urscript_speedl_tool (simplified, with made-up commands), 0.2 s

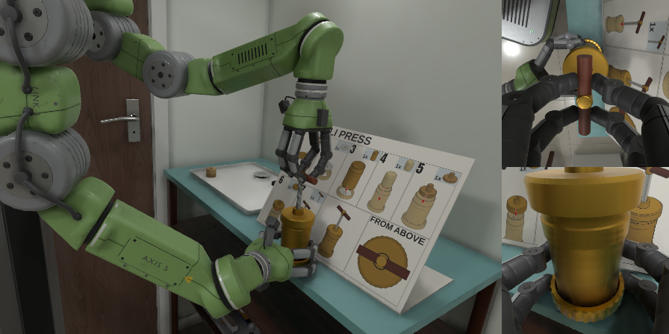R 113 381 666, 55 18 82, 83 0 -56, 51, tips 18 -32 146, 18 35 146, -18 42 146, -18 -39 146. L 114 213 666, -1 100 0, 87 1 49, 7, tips 18 10 146, 18 -12 146, -18 -12 146, -18 11 146. Base. Camera 411, 2 29 96, 100 -5 0

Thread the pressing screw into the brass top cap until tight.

right: speedl(in_tool([0.000, 0.000, 0.000, 0.00, 0.00, 0.00]), a=5)
right: rq_move(180)
right: set_thumb([0.000, 0.000, 0.000])
right: set_index([0.000, 0.000, 0.000])
right: set_middle([0.000, 0.000, 0.000])
right: set_ring([0.000, 0.000, 0.000])
left: speedl(in_tool([-0.002, -0.001, 0.001, 0.00, 0.01, 0.88]), a=5)
left: rq_move(255)
left: set_thumb([0.000, 0.000, 0.000])
left: set_index([0.000, 0.000, 0.000])
left: set_middle([0.000, 0.000, 0.000])
left: set_ring([0.000, 0.000, 0.000])
set_base([0.000, 0.000, 0.00])
